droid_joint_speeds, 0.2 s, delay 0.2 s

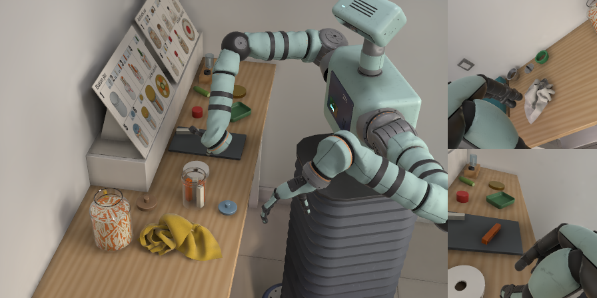R joints 102 22 -121 86 -106 111 4, 421 -159 165, 31 -36 -88, -76 -66 1, 12, tips 12 22 105, 13 56 105, 5 37 62. L joints -19 95 49 116 122 -96 54, 358 436 432, 0 0 -100, -100 0 0, 81, tips 13 10 103, 18 -89 104, 3 -90 105. Torso joints 375. Base. Camera 695 1378 1383, -16 -77 -61, -98 19 2

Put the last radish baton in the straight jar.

[-0.08, 0.55, -0.33, 0.45, -0.40, -0.55, -0.21, 0.83, 0.000, 0.000, 0.000, 0.000, 0.000, 0.000, 0.000, 0.000, 0.000, 0.00, -0.01, -0.01, -0.02, 0.00, 0.01, -0.02, 0.00, 0.000, 0.000, 0.000, 0.000, 0.000, 0.000, 0.000, 0.000, 0.000, 0.000, 0.000, 0.000, 0.00]
